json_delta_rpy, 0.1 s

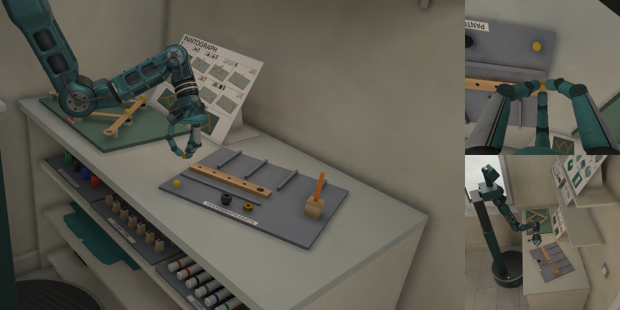R 314 -338 862, 0 -1 -100, 40 92 0, 12, tips 0 -13 152, 12 7 152, -13 7 152. Base. Camera -629 -916 1393, 82 38 -43, 47 -88 12

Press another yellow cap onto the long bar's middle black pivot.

{"arm": {"position": {"x": 9.5, "y": 21.6, "z": 2.4}, "rotation": {"roll": 0.1, "pitch": 0.1, "yaw": 2.9}, "grip": 0.00}}
